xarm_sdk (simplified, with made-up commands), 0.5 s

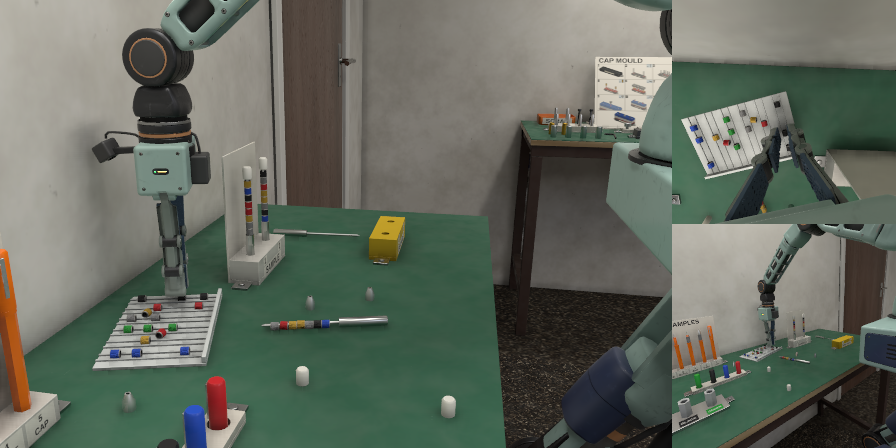R 646 11 38, 1 0 -100, 27 -96 0, 14. Base. Camera 298 717 340, 18 -94 -29, -98 -18 0
arm.set_servo_cartesian([645.7, 10.9, 38.2, 179.8, -0.3, 15.9])
arm.set_gripper_position(88)
base.move(0.0, 0.0, 0.0)

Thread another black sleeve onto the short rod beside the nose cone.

arm.set_servo_cartesian([646.3, 11.1, 25.7, 179.8, -0.3, 15.9])
base.move(0.1, 0.2, 0.0)
